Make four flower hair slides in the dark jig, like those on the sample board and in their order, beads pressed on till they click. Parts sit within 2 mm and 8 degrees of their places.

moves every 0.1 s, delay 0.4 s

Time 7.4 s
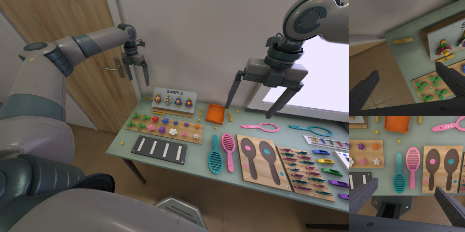C548 R570579322500600500593500463128e637513269 L446605415500600500588500453128e397543345

L509545522
L511554525
L511557524e534527517
L509554520e531525512
L507548516
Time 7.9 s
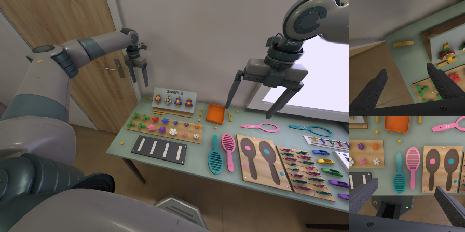C548 R570579322500600500593500463128e637513269 L448614420500600499588500453090e402547348

L504537510
L503527505
L502515501
L501506499
hold
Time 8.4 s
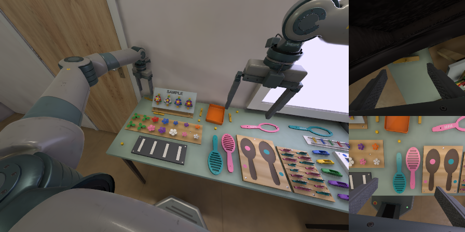C548 R570580321500600500593500463128e637513269 L451635428500600499588499453090e412556352

hold
hold
L500506499
L500514500
L501522500
